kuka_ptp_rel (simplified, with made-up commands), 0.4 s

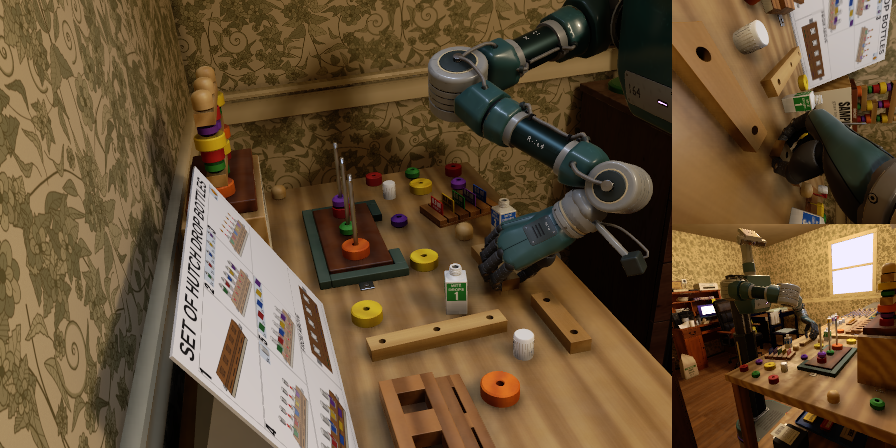R joints 80 -11 -111 104 49 -115 100, 369 115 17, 7 -53 -85, 99 10 1, 25, tips 16 29 124, 20 69 125, 4 69 125, -12 63 122, -27 65 109. Torso joints 703. Base. Camera 712 920 572, -9 -89 -45, -98 15 -10

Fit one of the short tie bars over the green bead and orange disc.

PTP_REL {A1 2.41, A2 -0.26, A3 1.06, A4 1.32, A5 2.65, A6 -0.45, A7 0.65}
GRIP(9.9)
SET_thumb({thumb_x -0.5, thumb_y -3.8, thumb_z 2.1})
